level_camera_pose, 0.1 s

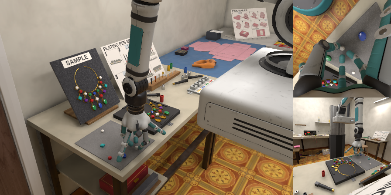R -38 601 747, 0 100 0, -69 0 72, 26, tips 0 -21 146, 113 -37 129, 12 17 147, -12 17 147, -113 -37 129. Base. Camera 1371, 0 47 88, 100 0 0
R491650437500600500431500572026t500500500i500500500m500500500r500500500l500500500 B500500500

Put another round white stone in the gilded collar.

R491650437500600500431500572027
